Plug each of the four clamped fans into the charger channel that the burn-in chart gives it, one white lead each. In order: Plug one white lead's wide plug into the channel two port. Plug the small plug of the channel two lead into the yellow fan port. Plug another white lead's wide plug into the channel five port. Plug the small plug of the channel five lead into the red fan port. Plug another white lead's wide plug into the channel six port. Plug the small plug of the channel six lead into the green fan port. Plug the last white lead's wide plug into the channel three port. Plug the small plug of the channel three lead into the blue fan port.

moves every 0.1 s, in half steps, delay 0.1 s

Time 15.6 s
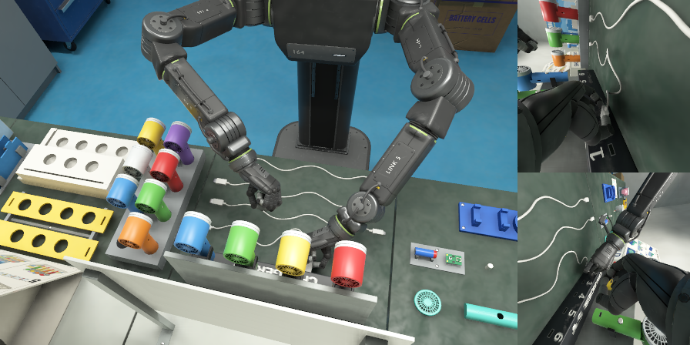C557 R480694347484576437597500475000t514535590i516544591m505537557r492534551l482534546e425640439 L505721323481573434597503476005t515471589i516446592m505462552r491463547l481464542e577650393

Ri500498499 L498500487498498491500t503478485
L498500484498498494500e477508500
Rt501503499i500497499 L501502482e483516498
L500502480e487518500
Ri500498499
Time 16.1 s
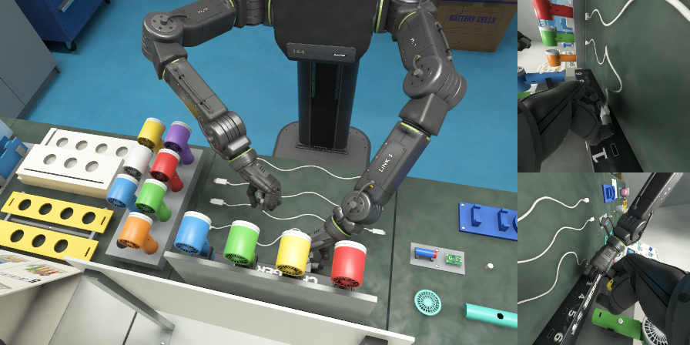C557 R481693347484576437597500475000t514535590i516544591m505537557r492534551l482534546e425641439 L504721322484573433597499476005t517472589i515446591m505462552r491463547l481464542e573650393

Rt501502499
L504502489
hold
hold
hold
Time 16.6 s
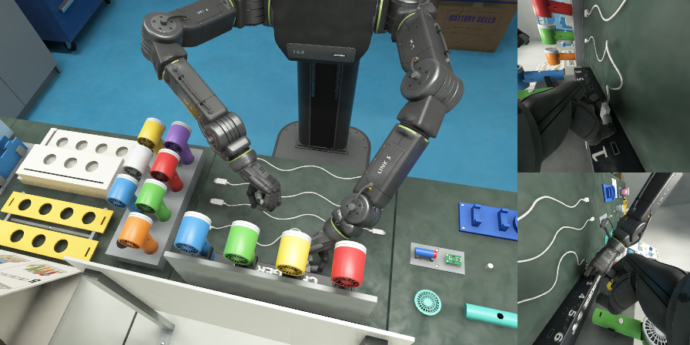C557 R480694347484576437597500475000t514535590i516544591m505537557r492534551l482534546e425641439 L504721320485573433597498476005t517471589i515446591m505462552r491463547l481464542e572651393

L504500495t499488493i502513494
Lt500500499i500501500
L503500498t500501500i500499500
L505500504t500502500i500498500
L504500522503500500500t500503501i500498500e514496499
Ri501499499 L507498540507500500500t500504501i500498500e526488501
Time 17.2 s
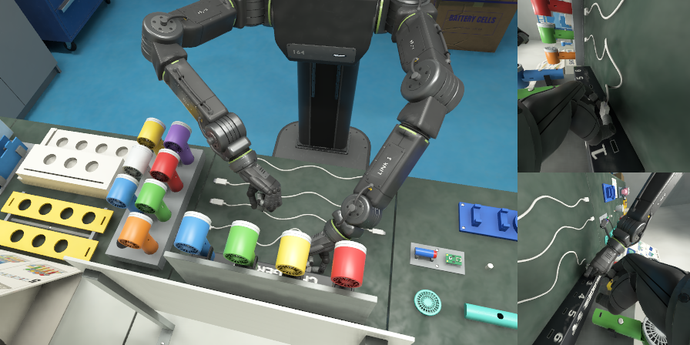C557 R480694347484576438597500475000t514535590i516544591m505537557r492534551l482534546e425641438 L504722320485573433597498477006t517472589i515444591m505462552r491463547l481464542e572651393

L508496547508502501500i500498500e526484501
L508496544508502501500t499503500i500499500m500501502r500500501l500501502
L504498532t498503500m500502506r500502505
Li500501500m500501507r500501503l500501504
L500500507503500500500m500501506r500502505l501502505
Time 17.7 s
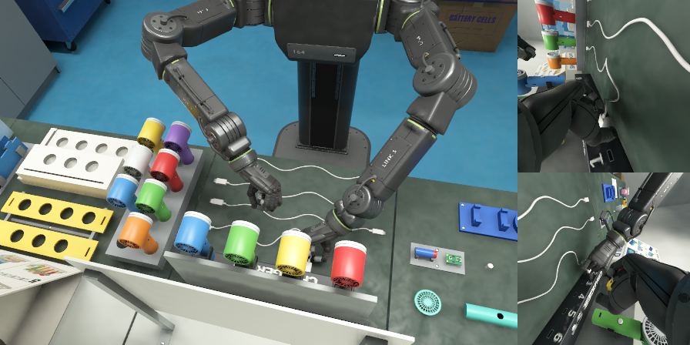C557 R481694347484576437597500475000t514535590i517544591m505537557r492534551l482534546e425640439 L505721327484576437597500476012t516477590i514442591m505463554r492464548l481465544e578647393

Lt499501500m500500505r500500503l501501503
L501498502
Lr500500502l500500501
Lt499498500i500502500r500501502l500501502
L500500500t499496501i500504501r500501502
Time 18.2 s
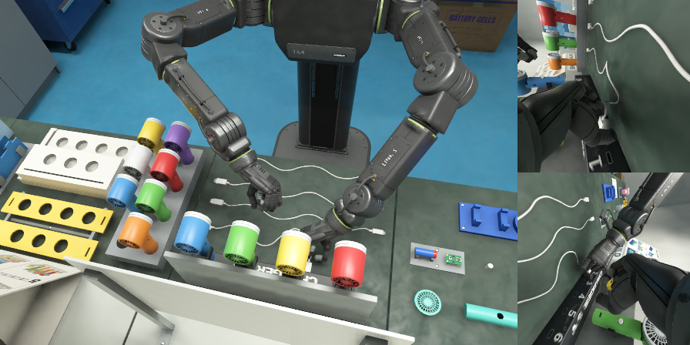C557 R481694347484576437597500475000t514535590i517544591m505537557r492534551l482534546e425640439 L505721328484577438597500476012t515479590i515443591m505464562r492465554l482467548e578647393

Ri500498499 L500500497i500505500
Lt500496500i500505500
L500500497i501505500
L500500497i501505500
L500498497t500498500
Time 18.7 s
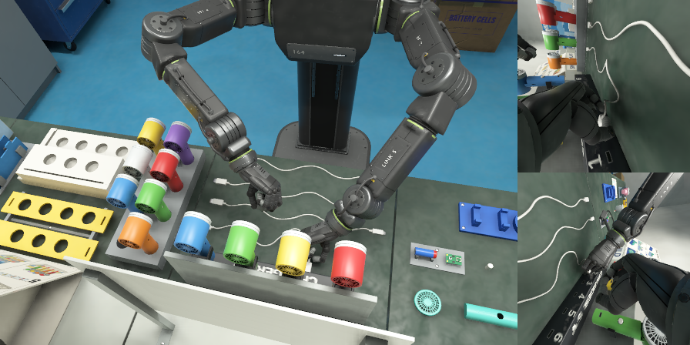C557 R480694347484576437597500475000t514535590i517544591m505537557r492534551l482534546e425640439 L505722327484577438597500476004t514473590i515450592m505464562r492466555l482468550e577647393

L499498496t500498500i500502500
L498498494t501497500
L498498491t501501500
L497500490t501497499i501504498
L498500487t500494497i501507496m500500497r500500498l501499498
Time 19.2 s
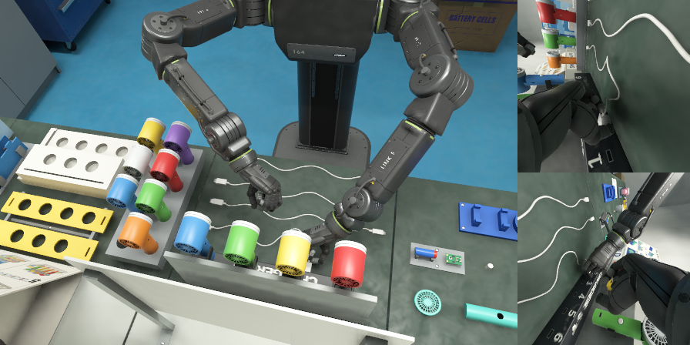C557 R481694347484576437597500475000t514535590i517544591m505537557r492534551l482534546e425640439 L505722326484577438597500476001t515471590i516453592m505464562r492466555l482468550e576648393

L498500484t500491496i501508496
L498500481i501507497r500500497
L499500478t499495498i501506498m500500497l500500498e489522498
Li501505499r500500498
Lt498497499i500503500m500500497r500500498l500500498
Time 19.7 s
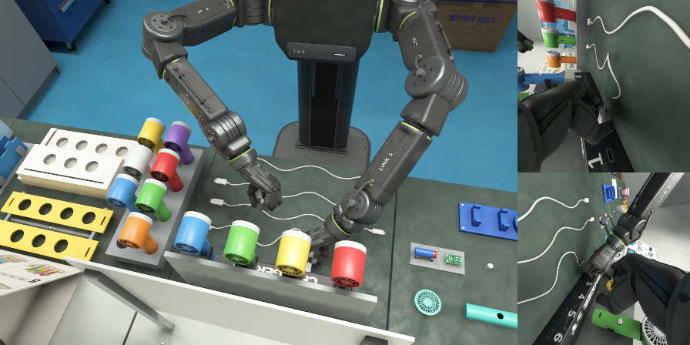C557 R481693347484576437597500475000t514535590i517544591m505537557r492534551l482534546e425640439 L504722325484577438597500475000t517468588i517458588m505464558r492466552l482467547e574650393

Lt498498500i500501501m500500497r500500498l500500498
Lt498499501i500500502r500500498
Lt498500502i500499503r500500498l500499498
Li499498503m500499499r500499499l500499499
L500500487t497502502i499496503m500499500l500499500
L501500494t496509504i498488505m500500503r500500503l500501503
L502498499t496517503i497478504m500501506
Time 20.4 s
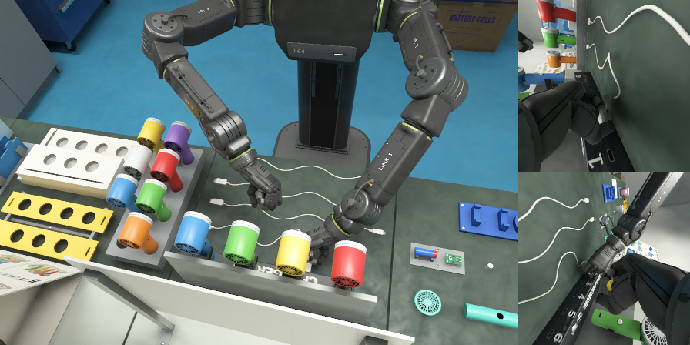C557 R481693347484576437597500475000t514535590i517544591m505537557r492534551l482534546e426641438 L504722324484577438597500475000t518468588i517459588m505463554r492466549l482466544e574651393

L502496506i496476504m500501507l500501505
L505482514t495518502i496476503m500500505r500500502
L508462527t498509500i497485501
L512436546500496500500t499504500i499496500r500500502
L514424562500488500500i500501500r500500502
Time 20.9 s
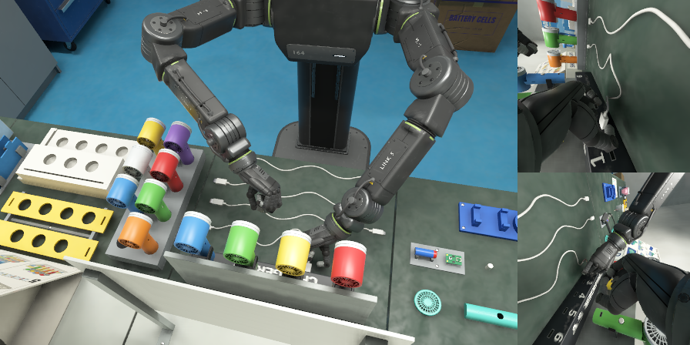C557 R480694346484577438597500475000t514535590i517544591m505537557r492534551l482534546e425640438 L504720325484576438597500476028t513488591i513432591m505464562r492466553l482467549e577647393

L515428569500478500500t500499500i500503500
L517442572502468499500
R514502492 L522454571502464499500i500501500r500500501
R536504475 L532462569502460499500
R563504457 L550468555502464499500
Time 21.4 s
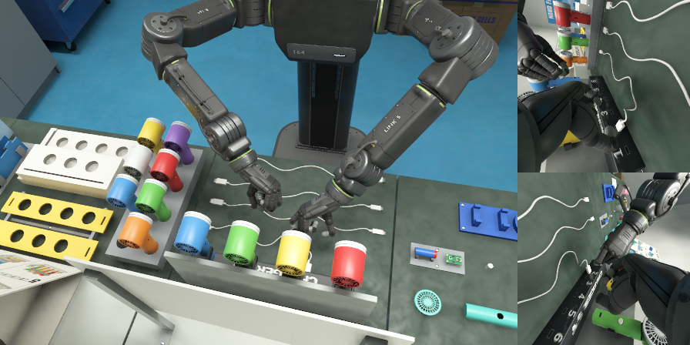C557 R481694347484576438597500475000t514535590i517544591m505537557r492534551l482534546e426640438 L508707338494576436600500491027t513488591i513433591m505463562r492466555l482467550e583629399

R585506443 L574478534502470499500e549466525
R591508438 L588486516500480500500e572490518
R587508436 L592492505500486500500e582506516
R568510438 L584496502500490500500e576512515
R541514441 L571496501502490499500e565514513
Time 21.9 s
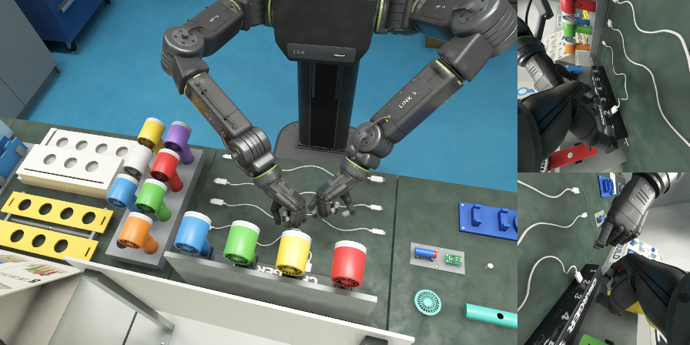C557 R495695335484577438597500476000t514535590i517544591m505537557r492534551l482534546e440644428 L522703345506576436600501510027t513488591i513433591m505463562r492466556l482467550e594623404

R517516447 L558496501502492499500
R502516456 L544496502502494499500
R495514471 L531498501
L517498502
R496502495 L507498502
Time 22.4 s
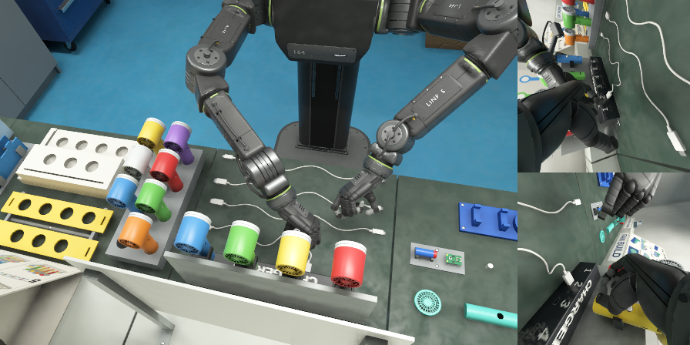C557 R500698325484577438597500476000t514535590i517544591m505537557r492534551l482534546e451653421 L534702345509577436599500515027t513488591i513433591m505463562r492466556l482467550e605624407

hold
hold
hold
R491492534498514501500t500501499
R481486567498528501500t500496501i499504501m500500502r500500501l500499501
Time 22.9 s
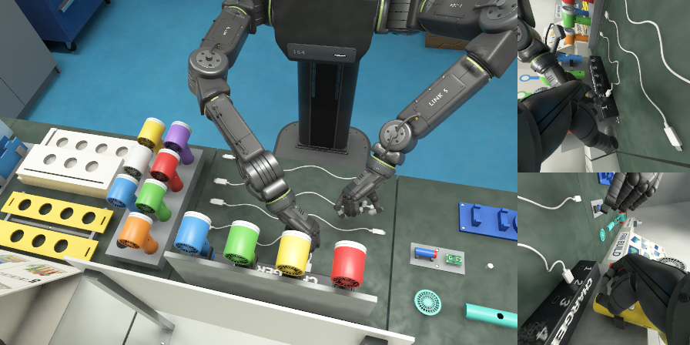C557 R500699324484576438597500475000t514535590i517544591m505537557r492534551l482534546e451654421 L535702345510577437599500515027t513488591i513433591m505463562r492466556l482467550e605624407

R470484596500540500500t498485502i498515502m500500504r500500502l500500501e453382543
R461488607502544499500t498478501i497522501m500500505l500500501e447414545
R448500587502548499500t499481501i497519500l500500501
R432510559500550497500t500488500r500500502l500500501
R418520534499552498500t500496499i499504499l500500501
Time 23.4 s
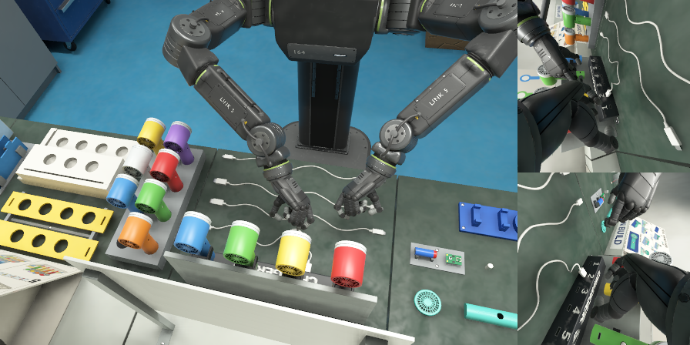C557 R493697341467576444586501450024t513514591i513565592m505536562r492534553l482534548e442637429 L535702345509577437599500515027t513488591i513433591m505463562r492466556l482467550e605624407

R413526524500552500500t500499499l500500501
R412530519500552500500r500499501l501499502
R412532519500552500500e476520508
R408532517500552500500e480518507
R408532517500552500500
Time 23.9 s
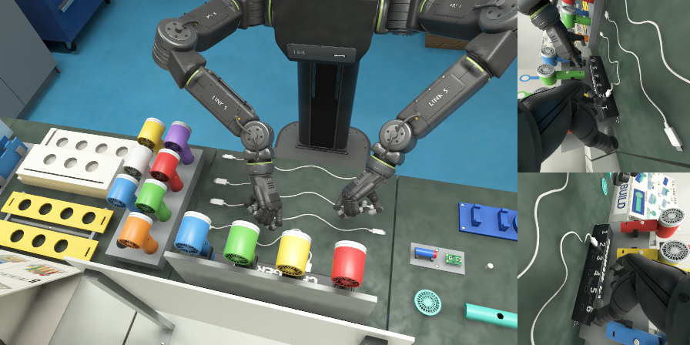C557 R475703346450576459563500423027t513512591i513567592m505537562r492534555l482533550e434641432 L534702345510577437599500515027t513488591i513433591m505463562r492466556l482467550e605624407

R408532517501552502500
R409530516501552502500
R408530517500552503500
R409532516498550501500e493520500
R412536516498550501500
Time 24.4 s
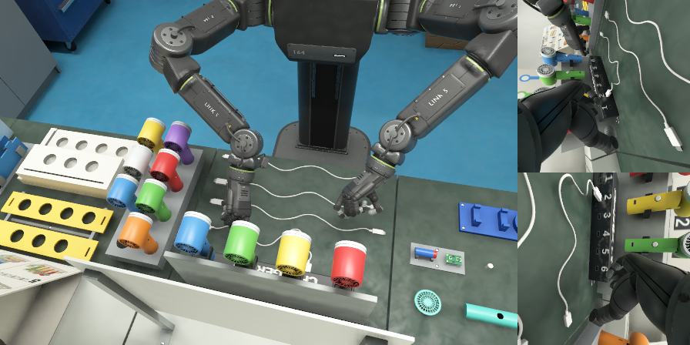C557 R456710349439576479532500405027t513512591i513567592m505537562r492533555l483533550e430645434 L534702345510577437599500515027t513488591i513433591m505463562r492466556l482467550e605624407

R418540514500550500500
R431544515501546502500
R446544511501540502500
R467534510501528502500
hold
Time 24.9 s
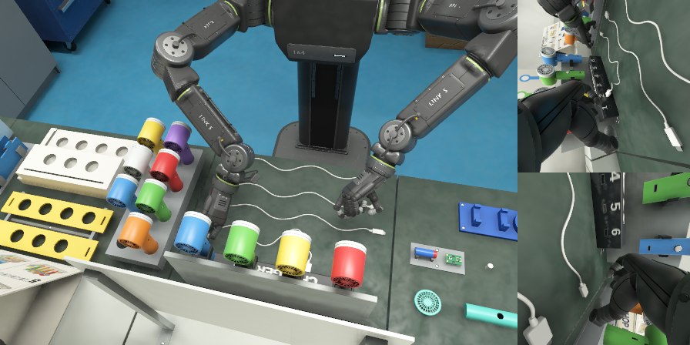C557 R441718353436576500501500400027t513512591i513567592m505537562r492533555l483533550e429650433 L534702345510577437599500515027t513488591i513433591m505463562r492466556l482467550e605624407

hold
hold
hold
R497514502t501505500i501495500
R496526505
R496534505i501495500
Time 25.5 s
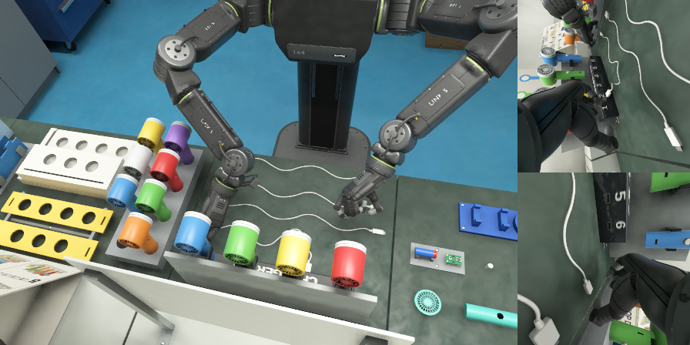C557 R440720353435576503496500400026t513513591i513566592m505537562r492533555l483533550e430652432 L534702345510577437599500515027t513488591i513433591m505463562r492466556l482467550e605624407

R498532504i500495500
R498526504t500501500i500495500
R500520503t500501500i500495500e508508494
R500514503t500496500i501495500
R501508502i501495500
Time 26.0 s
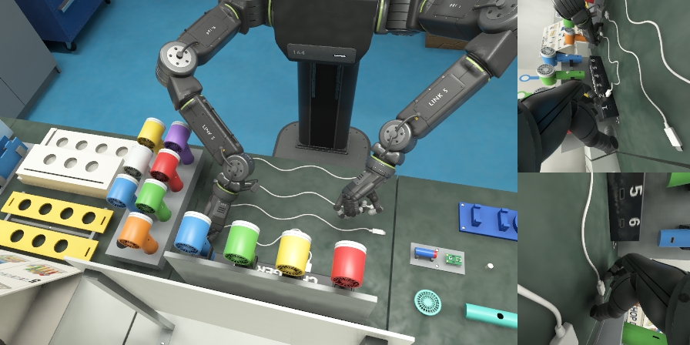C557 R439726354435576503496500400017t514517591i514558592m505537562r492533555l483533550e431656431 L534702345510577437599500515027t513488591i513433591m505463562r492466556l482467550e605624407

R500508503500498500500t500496500i501495500
Ri501495500
Ri501495500
Ri501495500
Ri501495500
Ri501494500
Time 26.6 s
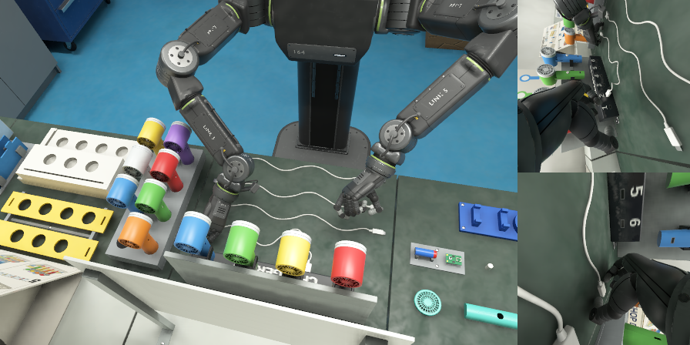C557 R439726353435576501497499400020t513513590i514555592m505537562r492533555l483533550e431655431 L535702345510577437599500515027t513488591i513433591m505463562r492466556l482467550e605625407

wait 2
R499508506i501494499
R499506506
R499504506
Ri501495500
R499502506i501495500
Ri501495500
Ri501495500
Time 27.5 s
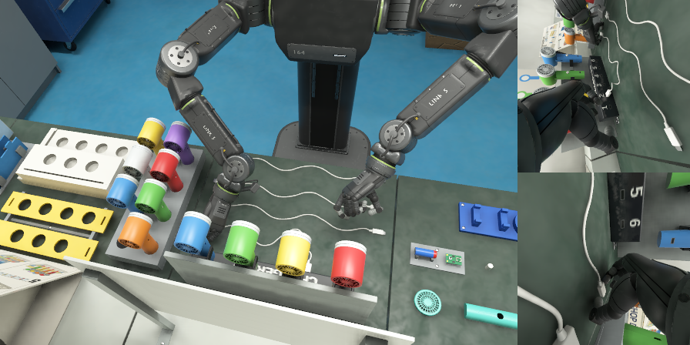C557 R439726353435576501497499400017t513513590i515550592m505537562r492533555l483533550e431655431 L535702345510577437599500515027t513488591i513433591m505463562r492466556l482467550e605624407

Ri500495500
Ri500495500
Rt500501500i500499500
Rt500504500i500498499
Rt500507499i501496497m500500498r500500498l500500498
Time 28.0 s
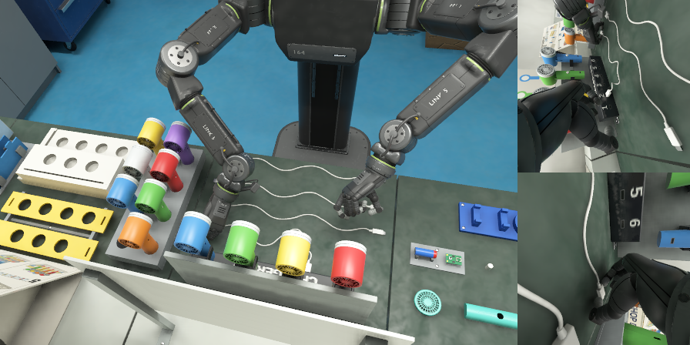C557 R439726353435576502497500400015t513513590i516545592m505537562r492533555l483533550e431655431 L535702345510577437599500515027t513488591i513433591m505463562r492466556l482467550e605624407

Rt500508499i501494497m500500497
Rt501507498i501494497r500500497
Rt501505499i501495499m500500497l501500498
Rt501505499i501494498r500500498
R498500501t501504498m500500497r500500498l501500498
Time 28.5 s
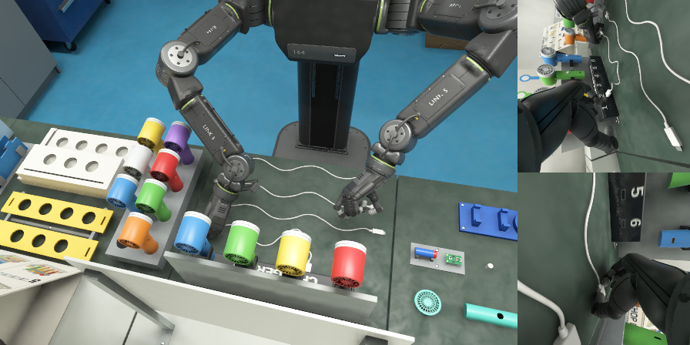C557 R439726354435576502497500400006t513521591i516543590m506537559r492533552l483533548e431655431 L535702345510577437599500515027t513488591i513433591m505463562r492466556l482467550e605624407

R498500501r500500498l500500498
Ri501493496m500500497r499500498l500500498
hold
Rm500500498r500501498l500501498
hold
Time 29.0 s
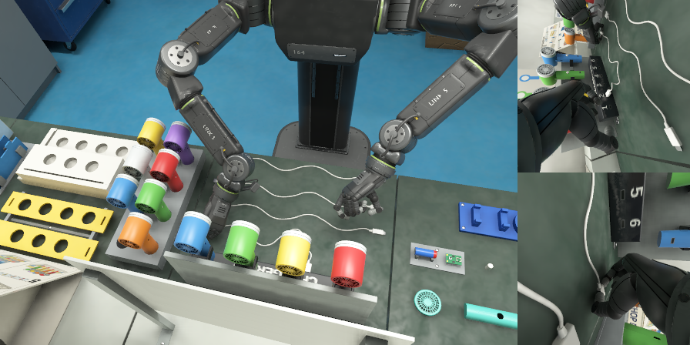C557 R439726353435576502497500400006t514522591i516543591m506537555r492533550l483533545e431655431 L534702345510577437599500515027t513488591i513433591m505463562r492466556l482467550e605624407

hold
R500492503t500506497i502490494m500501499r499501499l500501500 Le505510496
R500482503500498500500t501514493i504484488m500501500r499501500
R508460501500484500500t502519490i505480483
R521442501500468500500t501514492i504483486m500500499r500501499l500501499 Le506512495
R543432500500456500500t500508494i503486489m500501499
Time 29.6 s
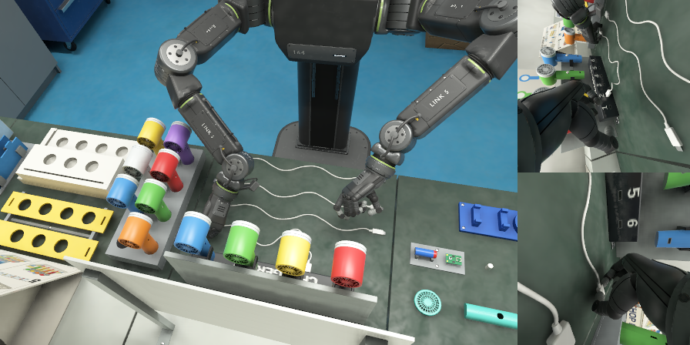C557 R439724353435576501499500400005t514523592i516544592m506538554r491535548l482534544e430654432 L534702344510577437599500515027t513488591i513433591m505463562r492466556l482467550e606625407

R564432499500450500500i503486490 L501498502
R592440495500450500500t501510493i504484487r500501499 Le506516495
R611446494500448500500t501513491i504482485e516466495
R625450493499448498500t501515490i505480483e528470487
R631452494500448500500t501518488i506479480e534468485
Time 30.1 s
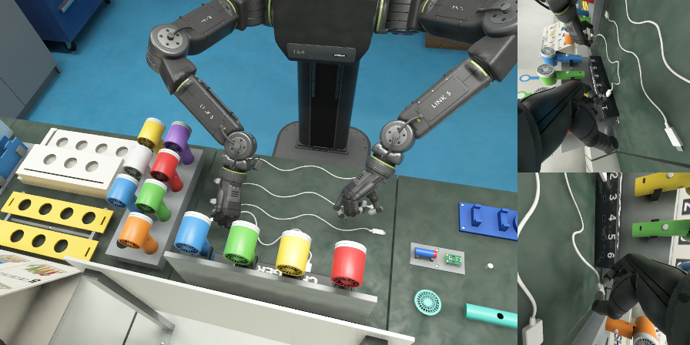C557 R453712352438576480531500405005t515523592i516544592m506538553r492536547l482535543e428646435 L534702344510577437599500515027t513488591i513433591m505463562r492466556l482467550e608627407

R634452494500448500500t501520486i506477477e538472481 L500498503e508514497
R634450494500448500500t501521485i506477476e543472480
R631452494500448497500e544476479
R631452494500448497500e547476479 Le508514497
R630452492500448497500e551478479
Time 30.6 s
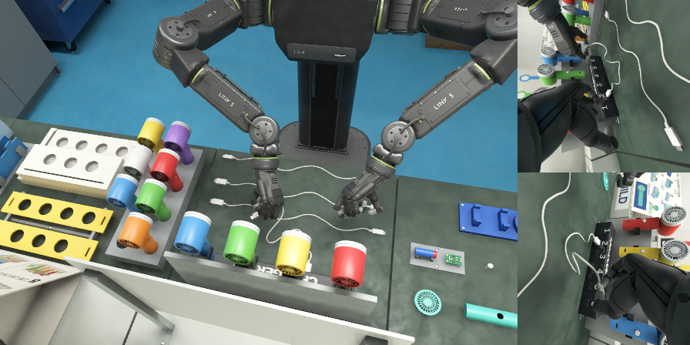C557 R480702349449576459563501422005t514524592i516544592m506538553r492536547l482535543e435639432 L534702344510577437599500515027t513488591i513433591m505463562r492466556l482467550e609629406

R624456489500448500500e554480479
R595468470500448500500e550486480 Le508516497
R561482451500448500500e543500480
R525498431500448497500e526532478
R503508418499450498500e515572474 L498498501e508516497
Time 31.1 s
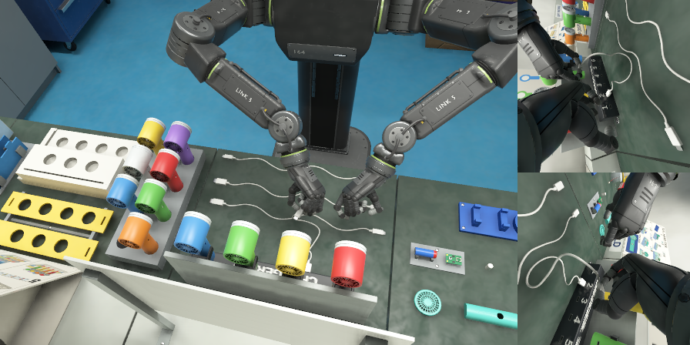C557 R503695344466576445587502450005t514524592i516545592m506538553r492536547l482535543e445635427 L535702345510577437599500515027t513488591i513433591m505463562r492466556l482467550e611632406

R488514414498460497500e514596469 Le508518497
R481520419498472497500e524602469
R482522433498484497500
R484522452 Le506514498
R488514471
